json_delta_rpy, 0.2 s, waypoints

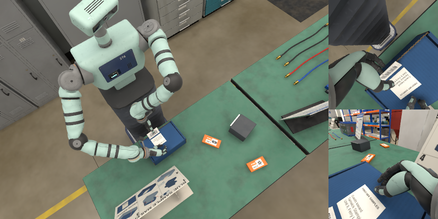R 430 -26 98, -31 62 -72, 89 46 1, 9, tips 13 29 105, 18 50 105, 3 50 106. L 315 -27 116, 78 3 -62, 62 5 78, 31, tips 13 -18 104, 18 -68 102, 3 -56 104. Base. Camera 796 -105 1320, -41 16 -90, 55 83 -11

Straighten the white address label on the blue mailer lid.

{"right": {"position": {"x": -2.8, "y": -0.4, "z": -7.9}, "rotation": {"roll": -0.8, "pitch": 1.2, "yaw": 0.9}, "grip": 0.15, "thumb": {"thumb_x": -0.2, "thumb_y": 0.3, "thumb_z": -0.3}, "index": {"index_x": -0.1, "index_y": 0.7, "index_z": 0.2}, "middle": {"middle_x": -1.2, "middle_y": 6.5, "middle_z": 2.8}}, "left": {"position": {"x": 2.0, "y": 0.3, "z": -2.9}, "rotation": {"roll": 0.0, "pitch": 0.2, "yaw": 0.1}, "grip": 0.35, "thumb": {"thumb_x": -0.2, "thumb_y": -1.5, "thumb_z": 0.1}, "index": {"index_x": 0.0, "index_y": 8.0, "index_z": 3.2}, "middle": {"middle_x": 0.0, "middle_y": -3.5, "middle_z": 1.0}}, "base": {"forward": -0.3, "left": 0.0, "turn_left": 0.0}}
